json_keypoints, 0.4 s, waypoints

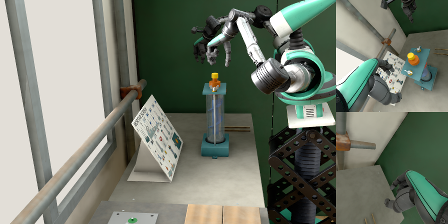R 519 -201 401, 1 0 -100, 68 -73 0, 16, tips 15 25 125, 15 69 125, 6 44 74, -10 40 66, -21 39 59. L 367 165 462, 1 0 -100, -85 53 -1, 60, tips 15 -9 124, 24 -84 125, 6 -84 125, -10 -40 66, -22 -39 59. Base. Camera 165 1783 795, 25 -91 -32, -97 -25 -5
{"right": {"points": [518.0, -201.8, 520.6, 506.8, -188.1, 400.6, 531.3, -214.4, 400.7], "thumb": [15.3, 25.1, 124.6], "index": [15.2, 68.6, 125.5], "middle": [6.4, 43.6, 74.2], "ring": [-10.0, 40.2, 66.0], "little": [-21.0, 39.5, 59.5]}, "left": {"points": [365.9, 165.5, 582.5, 333.2, 186.0, 462.0, 401.0, 144.0, 462.9], "thumb": [15.2, -9.4, 124.2], "index": [24.1, -84.3, 125.3], "middle": [6.4, -84.1, 125.1], "ring": [-10.0, -40.2, 66.1], "little": [-21.6, -39.5, 58.7]}, "base": [0.0, 0.0, 0.000]}

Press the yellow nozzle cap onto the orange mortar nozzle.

{"right": {"points": [518.1, -201.9, 520.6, 507.0, -188.2, 400.5, 531.4, -214.5, 400.6], "thumb": [15.6, 24.9, 124.5], "index": [15.1, 68.3, 125.5], "middle": [6.4, 43.7, 74.4], "ring": [-10.1, 40.2, 65.5], "little": [-20.7, 39.5, 59.7]}, "left": {"points": [365.6, 166.5, 582.4, 332.7, 187.6, 462.2, 400.3, 145.8, 462.6], "thumb": [15.3, -9.5, 124.2], "index": [24.2, -84.8, 125.3], "middle": [6.3, -84.5, 125.1], "ring": [-10.1, -40.2, 65.3], "little": [-21.4, -39.5, 58.9]}, "base": [0.1, 0.0, 0.000]}
